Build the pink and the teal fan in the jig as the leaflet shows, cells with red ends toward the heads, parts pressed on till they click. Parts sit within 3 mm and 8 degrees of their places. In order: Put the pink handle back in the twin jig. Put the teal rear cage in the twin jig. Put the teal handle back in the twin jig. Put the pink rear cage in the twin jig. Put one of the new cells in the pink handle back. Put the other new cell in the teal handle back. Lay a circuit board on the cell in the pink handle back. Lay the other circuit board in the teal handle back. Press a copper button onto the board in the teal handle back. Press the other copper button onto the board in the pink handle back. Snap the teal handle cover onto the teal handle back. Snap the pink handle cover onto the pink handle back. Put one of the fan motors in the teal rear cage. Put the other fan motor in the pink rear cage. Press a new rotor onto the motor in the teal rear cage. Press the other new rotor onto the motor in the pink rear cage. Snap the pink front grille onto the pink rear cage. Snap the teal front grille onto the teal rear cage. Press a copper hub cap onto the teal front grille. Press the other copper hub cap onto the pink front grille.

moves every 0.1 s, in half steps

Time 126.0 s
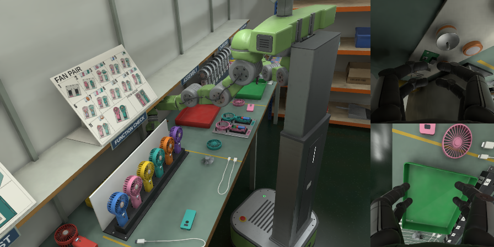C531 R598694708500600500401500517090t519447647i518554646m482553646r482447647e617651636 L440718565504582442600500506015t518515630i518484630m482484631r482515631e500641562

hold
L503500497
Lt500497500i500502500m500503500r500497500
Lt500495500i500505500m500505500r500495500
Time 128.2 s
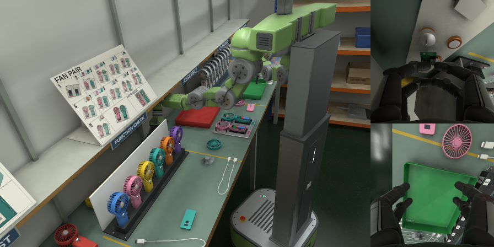C531 R598694708501600500401501517090t519447647i518554646m482553646r482447647e617650636 L445712569492579439599500488004t518510631i518490630m482493630r482506630e508645562

L560484551483558504500m500503499r500497499
L565492556485564505500t500497498i500505497m500504498r500497498
L568496559486568505500r500496498
L570496562490574506500i500506497m500505497r500495497
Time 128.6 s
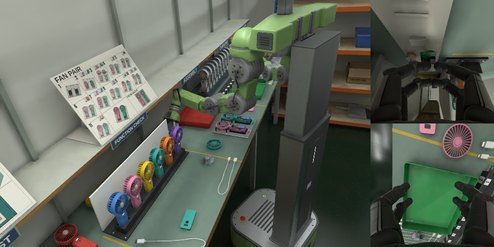C531 R598694709500600500401500517090t519447647i518554646m482553646r482447647e617650636 L457710582462572442584500445004t518510631i518490630m482494630r482506630e528655559

L571496566495580505500t500496498
L577494574501588496500
L581488583507596487500i500507496m500506497r500494497
L584480589510602474500
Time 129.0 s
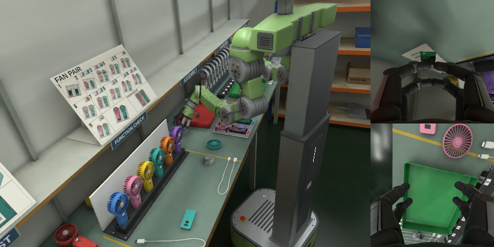C531 R598694708500600500401500517090t519447647i518554646m482553646r482447647e617650636 L472708598438575477535500406004t518510631i518490630m482494630r482506630e546663547

L585474594508608459500
L585468594500608447500
L588466590493606443500
L594464588480606444500
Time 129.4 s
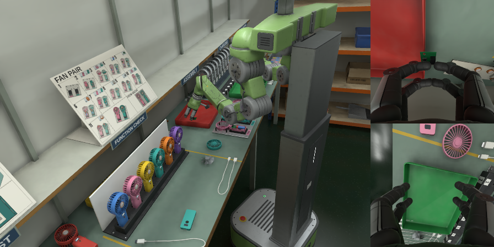C531 R598694708500600500401500516090t519447647i518554646m482553646r482447647e617650636 L491703618467593513461499408004t518510631i518490630m482494630r482506630e549661543

L604466582473608448500
L614470576466612459500
L620482567468612472500
L614500558475608484500e506478571
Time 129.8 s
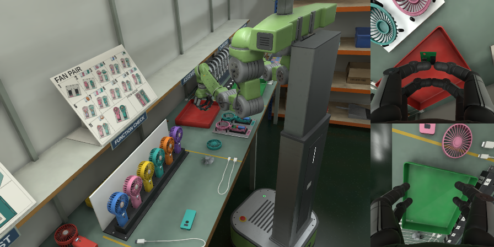C531 R598694709500600500401500516090t519447647i518554646m482553646r482447647e617650636 L515698633497600503407499463004t518510631i518490630m482494630r482506630e544651559

Re500502502 L598516546485598492500e517504551
L569524531497574497500
L541520518502548499500
L517512506502524499500
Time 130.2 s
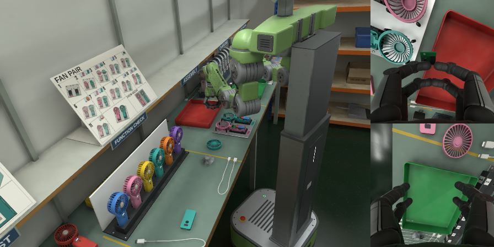C531 R598694709500600500401500517090t519447647i518554646m482553646r482447647e617651636 L528703639499600500400499509004t518510631i518490630m482494630r482506630e547653565

Li500505498m500504499r500496499
L500500498502500499500t500497498i500503498m500502499r500498499
hold
hold
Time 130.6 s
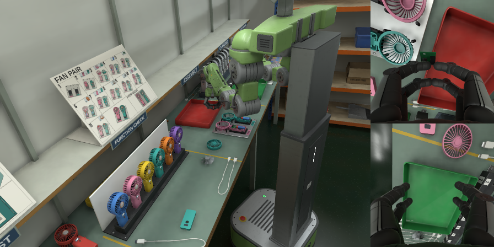C531 R598694709500600500401500516090t519447647i518554646m482553646r482447647e617651636 L528703639500600501401500510004t518510631i518490630m482493630r482506630e547653565

Li500504498
hold
L499498496
L497498495
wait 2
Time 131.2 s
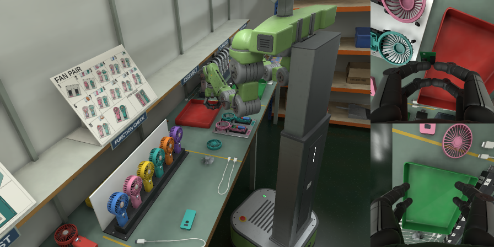C531 R598694708500600500401500517090t519447647i518554646m482553646r482447647e617651636 L528703639500600501401500510004t518510631i518490631m482493630r482506630e547653565

hold
B496500500
B484501500
B468502500
B453502501
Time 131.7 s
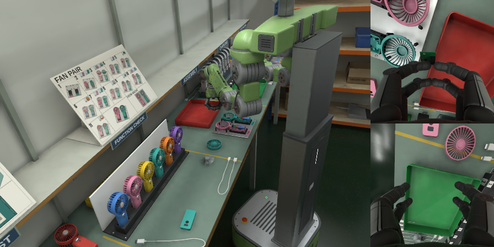C531 R601695705501600499401501516090t519447647i518554646m482553646r482447647e621651631 L530704636501600500401501510004t518510631i518490631m482493630r482506630e551653560

B445502501
B443502501
B449503500
B461502500
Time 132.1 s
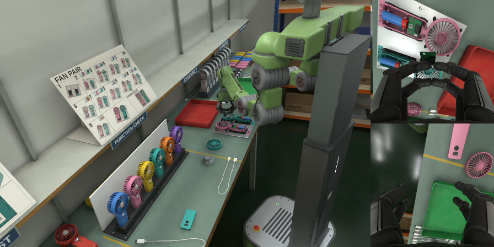C531 R618693686500600501401500516090t519447647i518554646m482553646r482447647e636651615 L548702617500600501401499510004t518510631i518490631m482493630r482506630e566653544

B478501500
hold
hold
hold
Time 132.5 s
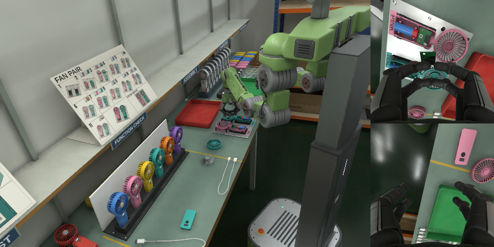C531 R620694683500600500401500516090t519447647i518554646m482553646r482447647e639651611 L550703614500600501401500510004t518510631i518490631m482493630r482506630e570653540

hold
hold
hold
hold
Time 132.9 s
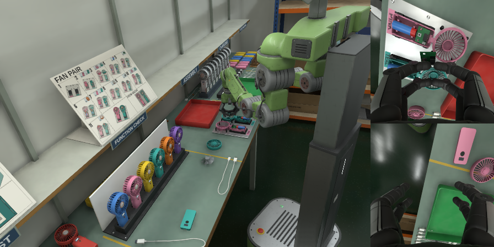C531 R620694683500600500401500516090t519447647i518554646m482553646r482447647e639651611 L550703614500600501401500510004t518510631i518490631m482493630r482506630e570653540

hold
hold
hold
L509498504511502498500
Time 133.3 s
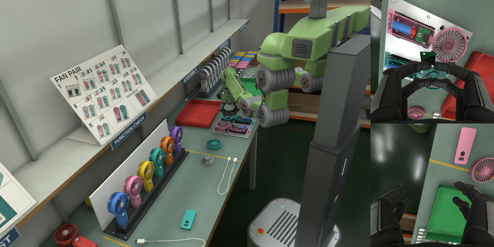C531 R620694684500600500401500516090t519447647i518554646m482553646r482447647e639651611 L550703614500600500401500510004t518510631i518490631m482493630r482506630e570653540

L522498511523506497500
L538502523542510495500
L551504535558514491500
L556506540564516488500
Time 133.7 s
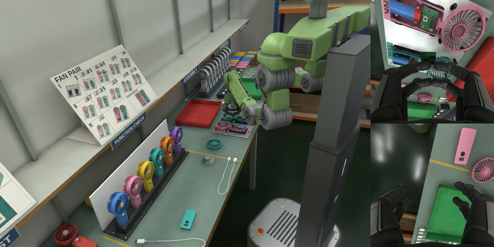C531 R620694683500600500401500516090t519447647i518554646m482553646r482447647e639651611 L557704620505596526401500516004t518510631i518490631m482493630r482506630e573661531

L552508539562516488500
L537514527545510490500i500505497m500504498r500496498
L519516515526506494500t500497498i500506497m500505498r500495498
L507510506513502497500t500496498i500507497m500505497r500495497
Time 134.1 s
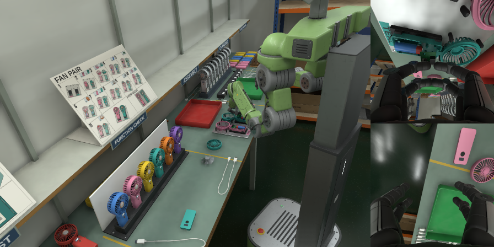C531 R620694683500600500401500516090t519447647i518554646m482553646r482447647e639651611 L565706627514583554403500524004t518510631i518490630m482494630r482506630e576669520

L502504500t500497498i500506497
Lt500498499i500504498m500503499r500498499
hold
L501500496500502500500
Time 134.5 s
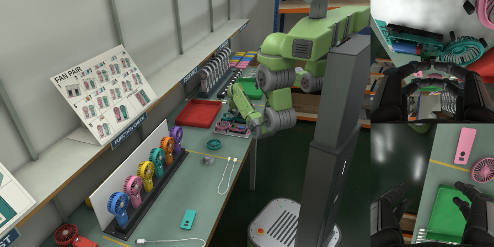C531 R620694684500600500401500516090t519447647i518554646m482553646r482447647e639651611 L565706628514582556403500524004t518510631i518490631m482494630r482506630e576669519

L500502498495508503500
L502506500490514506500
L504510501488520507500
L504514501486522507500
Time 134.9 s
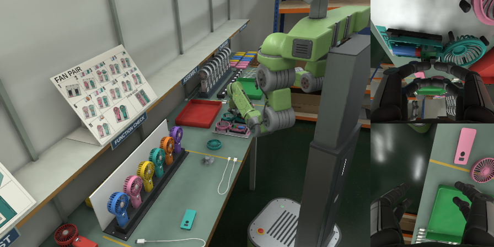C531 R620694683500600500401500516090t519447647i518554646m482553646r482447647e639651611 L566708628516585550406498533004t518510631i518490631m482494631r482506630e575668523

L502514500490516506500
L502512499495508503500
L501508496
hold
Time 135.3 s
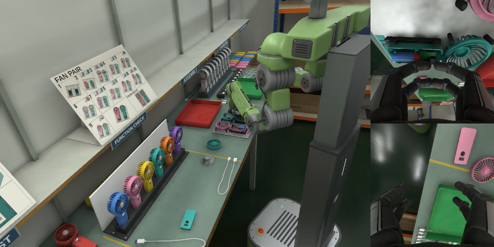C531 R620694684500600500401500516090t519447647i518554646m482553646r482447647e639651611 L566711628517588544409498540004t518510631i518490631m482494631r482506630e574668526

hold
hold
Lt500499499i500502499m500501499r500498499
Lt500501500i500501500m500501500r500499500
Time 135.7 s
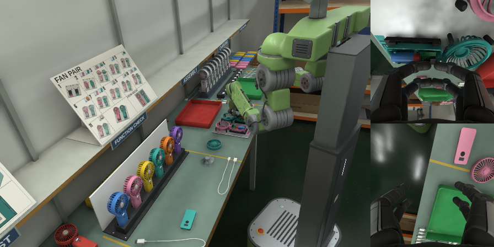C531 R620694684500600500401500516090t519447647i518554646m482553646r482447647e639651611 L566711628517588544408498540004t518510631i518490631m482493631r482506630e574668526

Li500499500m500499500r500501500
Lt500502500i500498500m500498500r500502500
Lt500504500i500495500m500494500r500506500
Lt500505500i500494500m500492500r500508500
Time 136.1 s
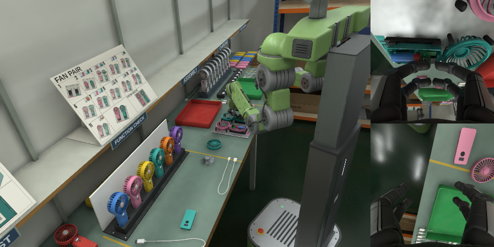C531 R620694683500600500401500516090t519447647i518554646m482553646r482447647e639651611 L566711628517588545408498540010t518513631i518488631m482490631r482510631e574668526

L500500498i500496500
hold
hold
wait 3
L500490498
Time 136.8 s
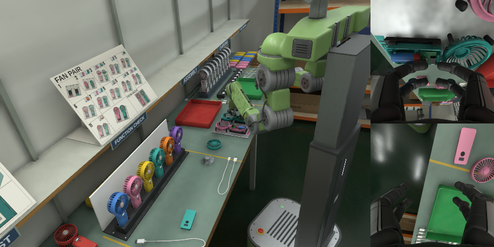C531 R620694684500600500401500516090t519447647i518554646m482553646r482447647e639651611 L566711628517588545408498540015t518516631i518485631m482484631r482515631e574668526

L499478498
L485470501491498504500t500502500i500497500m500498500r500503500
L463472508477494509500
L439476516460488513500
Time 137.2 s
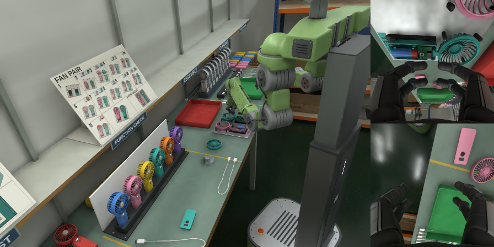C531 R620694683500600500401500516090t519447647i518554646m482553646r482447647e639651611 L563707628514591539408498539018t518517631i518483631m482483631r482517631e573664531

L420484518444484518500i500499500
L421486514444484518500
L439488508456486514500
L465492500471490508500
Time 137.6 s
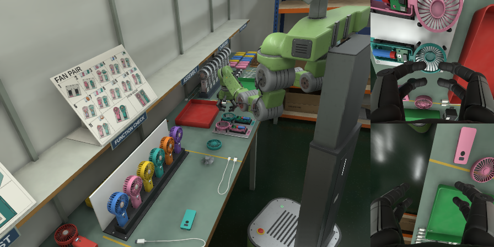C531 R620694684500600500401500516090t519447647i518554646m482553646r482447647e639651611 L548705631502600505404500529020t518518631i518482631m482483631r482518631e567649553

hold
hold
L501498496
hold
